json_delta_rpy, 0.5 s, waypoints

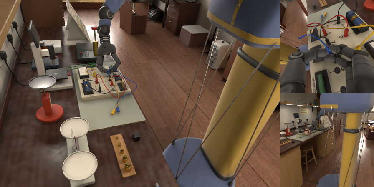R 617 -278 830, -5 75 -66, 94 -18 -27, 0, tips 0 -10 159, 15 14 161, -15 2 157. Base. Camera 733 730 1431, -24 -77 -59, -97 23 9

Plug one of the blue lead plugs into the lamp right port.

{"arm": {"position": {"x": -0.2, "y": 0.7, "z": -6.9}, "thumb": {"thumb_x": 0.0, "thumb_y": 5.5, "thumb_z": -2.6}, "index": {"index_x": 0.0, "index_y": -11.0, "index_z": -6.2}, "middle": {"middle_x": 0.0, "middle_y": -0.5, "middle_z": -0.4}}}
